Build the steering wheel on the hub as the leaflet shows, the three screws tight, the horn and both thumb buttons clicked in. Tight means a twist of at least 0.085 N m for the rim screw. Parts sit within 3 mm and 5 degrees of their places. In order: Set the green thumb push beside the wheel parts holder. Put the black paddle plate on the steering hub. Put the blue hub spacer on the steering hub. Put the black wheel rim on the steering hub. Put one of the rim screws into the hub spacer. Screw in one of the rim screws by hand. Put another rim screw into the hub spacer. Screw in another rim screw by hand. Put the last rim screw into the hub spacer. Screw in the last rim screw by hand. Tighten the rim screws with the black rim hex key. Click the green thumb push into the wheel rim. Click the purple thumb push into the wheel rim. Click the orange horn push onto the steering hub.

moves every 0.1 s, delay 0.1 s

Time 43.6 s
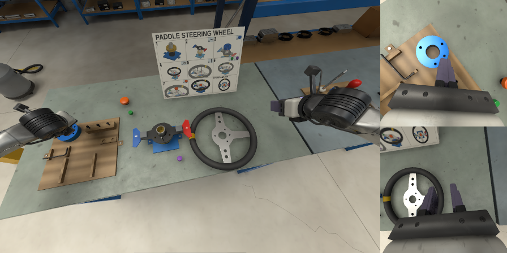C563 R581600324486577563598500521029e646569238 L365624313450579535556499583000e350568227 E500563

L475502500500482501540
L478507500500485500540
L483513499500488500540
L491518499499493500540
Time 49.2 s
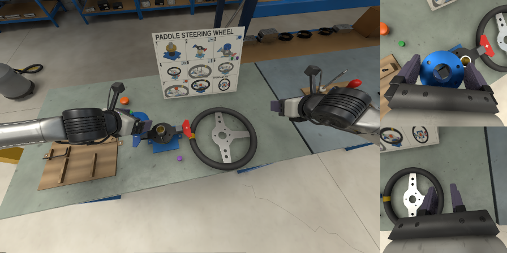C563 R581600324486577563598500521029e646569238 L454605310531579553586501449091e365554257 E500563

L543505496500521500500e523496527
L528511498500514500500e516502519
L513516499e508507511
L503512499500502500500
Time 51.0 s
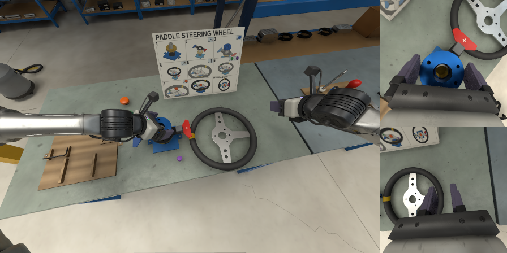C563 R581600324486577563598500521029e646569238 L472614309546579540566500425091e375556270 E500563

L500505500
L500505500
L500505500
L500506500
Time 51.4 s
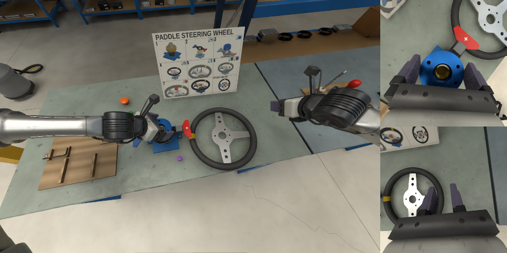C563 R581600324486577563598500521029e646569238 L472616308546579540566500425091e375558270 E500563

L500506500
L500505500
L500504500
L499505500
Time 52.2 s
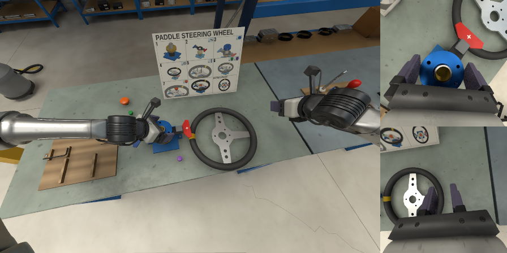C563 R581600324486577563598500521029e646570238 L472620308546579540566500425091e375560271 E500563

hold
hold
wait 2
L500500500500500500510
Le500504500
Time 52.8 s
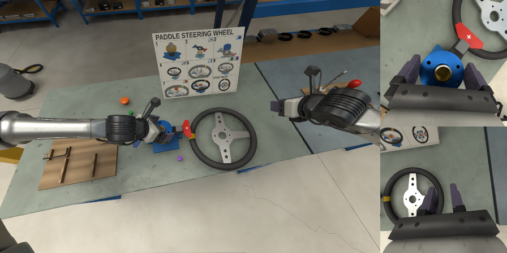C563 R581600324486577563598500521029e646569238 L472620309546579540566500425091e375560271 E500563

hold
hold
hold
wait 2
R495511501500498500525 L500487500
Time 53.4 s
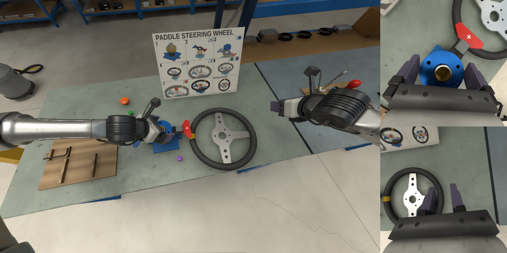C563 R581600324486577563598500521029e646570238 L472620308546579540566500425094e375561271 E500563

R489523503500495500500 L501474500500499500460
R483535504500493500500 L506461499500495500500e505477500
R480540504500491500500 L513456496500489500500e513472506
R481541504500491500500 L524454493500483499500e525470515
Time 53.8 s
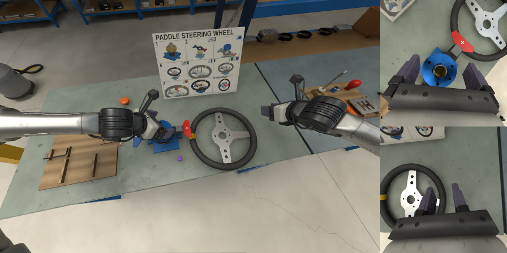C563 R576611325481577561596500529041e645572240 L474608308544579542570500428090e375555270 E500563

R483538504500492500500 L531458492501478499500e539467522
R488532503500495500500 L540471489501474500500e557469532
R493527501500497500500 L547484487501472500500e574473536
R498522500 L552495485501470499500e587478535
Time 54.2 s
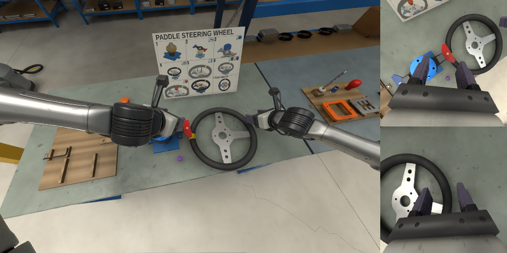C563 R570626326475577559593500538054e643578246 L488593304528579555589500455054e391542279 E500563

R501519500 L551501484501469499500e593483527
R500512500 L544512485501469500500
L533526488501469500500
L514541494501472500500
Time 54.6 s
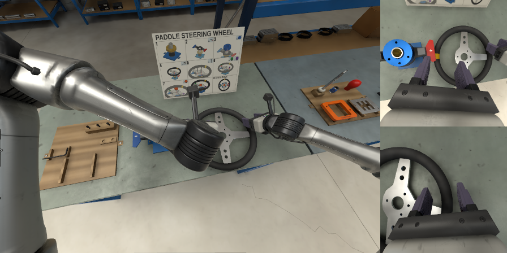C563 R569633326475577559592500538054e641580247 L507596298501578563600500498054e427536291 E500563

L497550499501476500500e533530510
L486553503501481500500e516533509
L484550504501485500500e508533508
L487543503500489500500e504530506
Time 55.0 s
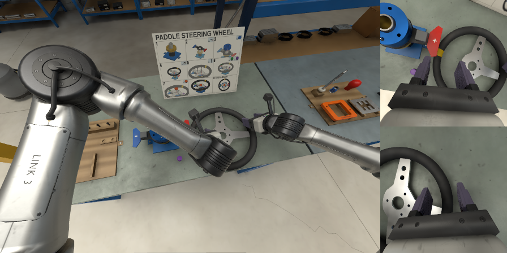C563 R569632326475577559592500538054e642581247 L506616298481577561595500530054e444547296 E500563

R501500500 L493535501500493500500e504524504
L497528500e503519503
L499522500500499500500e503515502
L499513500
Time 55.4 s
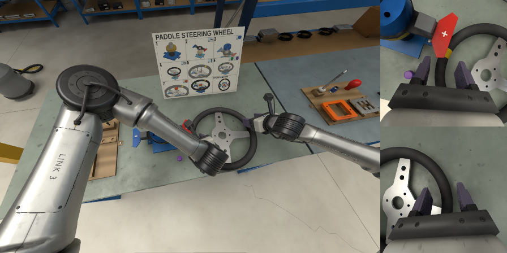C563 R569632326475577559592500538054e642581247 L503630299475577560592500538054e446558297 E500563

hold
hold
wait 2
R500506499 L501505500
R500511499 L502511500
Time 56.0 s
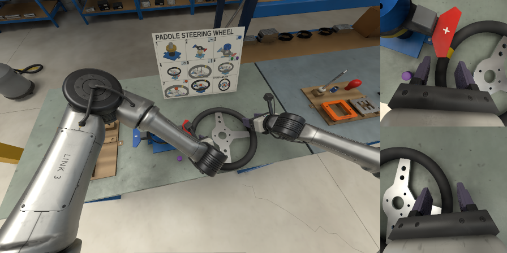C563 R569632326475577559592500538054e642580247 L503632299475577559592500539054e446560298 E500563

R500516499501500499500 L502516500
R500517499 L501516500500501500500
R500516500500500500500 L500515500
R500513500 L499513499
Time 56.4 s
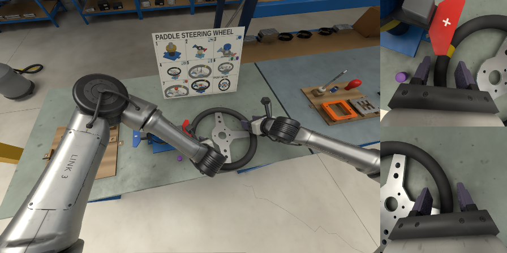C563 R569638326476576560592499538054e641583247 L504638299476577559592500538054e448564298 E500563

R500508500 L500508500
hold
hold
R500499500500500500460 L500500500500500500460
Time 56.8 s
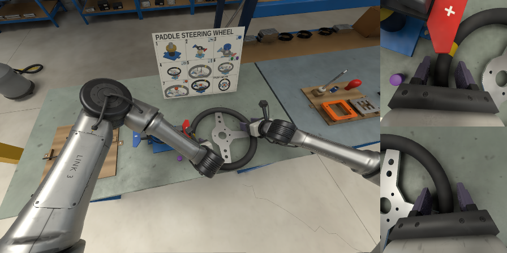C563 R569642326475576560592500538054e641585247 L504641299476577560593500538054e448567298 E500563

R500500500500500500460 L500500500500500500460
R500500500500500500460 L500500500500500500460
hold
R500500500500500500460 L500500500500500500460
R500500500500500500460 L500500500500500500460
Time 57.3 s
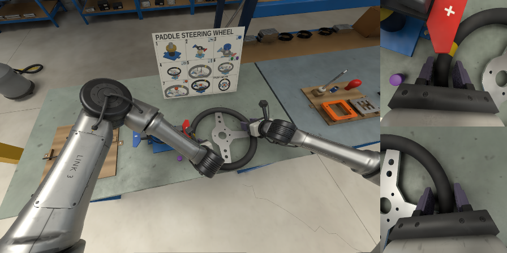C563 R569642326475577559592500538039e641585247 L504641299476577560593500538038e448567298 E500563

R500500500500500500465 L500500500500500500466
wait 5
R499496500 L502496500
R501492500 L503492501
R507489502 L510489502
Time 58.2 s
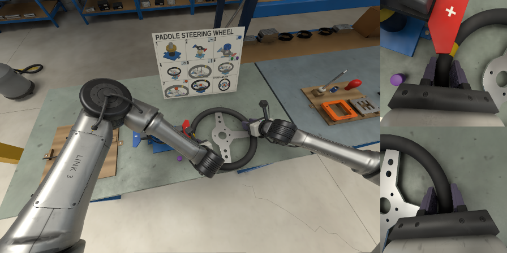C563 R570642326475577559592500539032e641584247 L503641298475577559592500538032e448567298 E500563

R514488504e505489493 L517488505e511492499
R522487505 L524487506e516492498
R525484505501501500500 L527484508500501499500e518490497
R523477504500504500500 L522477513500504499500
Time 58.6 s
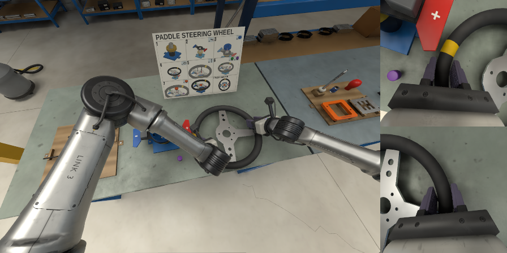C563 R575638327475577559592500539032e643581244 L509637300475577559592501538032e452564298 E500563

R517468503501507500500 L514469518500507499500
R509461502501510500500 L504462524501510499500
R502456500501511500500 L497456527501511499500
R495455498501513500500 L490455529500513499500
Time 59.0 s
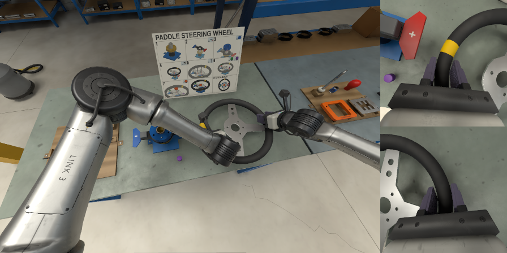C563 R583627328481577561595500530032e645577240 L515627306480577561595501530032e452557297 E500563

R487458497501514500500 L483458531500514499500
R476466496501514501500 L473466532501514499500e451475492
R466474496501513501500e486491531 L465474531501514499500
R459483496500512501500 L460483528500513499500
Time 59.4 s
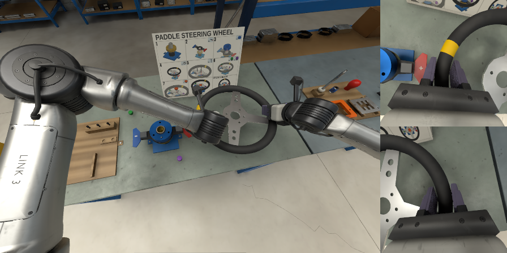C563 R579610326494577564599499511032e643574244 L507610319493577563599500510032e434545295 E500563

R455488496500511501500 L458489526500512499500
R454491495500511501500 L458492525501511500500
R453492495500511501500 L458493524501511500500e451499483
R452492495500510501500 L458493524501511500500e455499481
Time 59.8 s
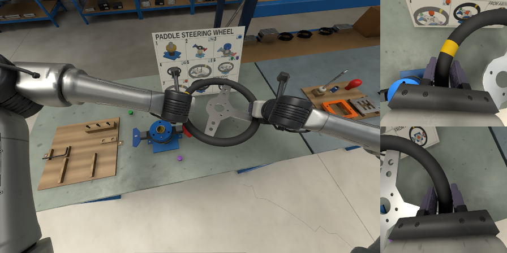C563 R562605324506577564600499492032e633571261 L490605330505577563600500492032e411543289 E500563

R451492496500510501500 L459493524501511500500e458501480
R452492496500510501500 L460494523500511500500e462502479
R454492496500510501500 L463494522500510500500
R462493497501508501500e459490527 L470494518501508500500e484502489
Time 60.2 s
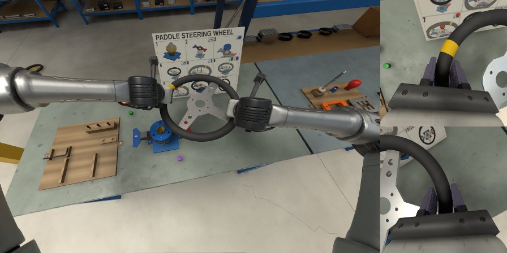C563 R542603322517577562597499475032e615571280 L473603340516577562597500475032e393544281 E500563

R472495498501505501500e470484518 L479495513501506500500e484502489
R485496499e484487509 L490497507e491502494
R495498500500500500500 Le497501498
R499496499
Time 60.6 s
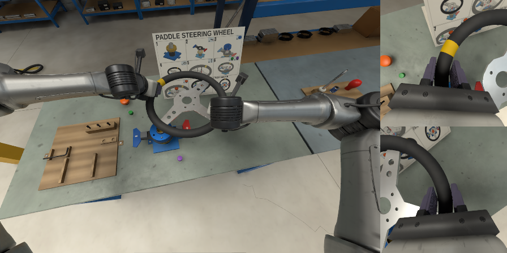C563 R530602321522576560594499466032e602566288 L463602345522577560594500466032e386545276 E500563

hold
R498497500500499501500
hold
B499504496
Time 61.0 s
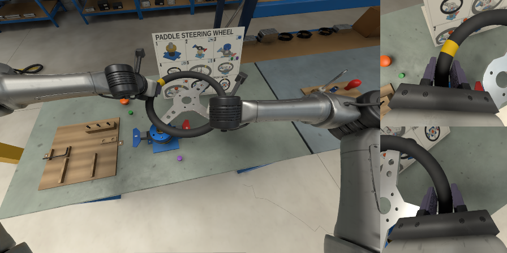C563 R530601321523576560594499466032e601566288 L463602345522577560594499466032e386545276 E500563

B498512489
B496521481
B494529473
B492537466
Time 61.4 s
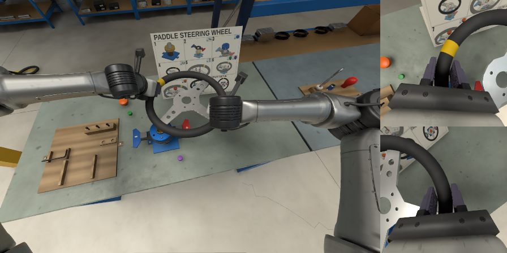C563 R531601321523576560594499466032e601566288 L463602346522577560594499466032e385545276 E500563

L500499500 B489545460
B486552454
B483557449
B479561444
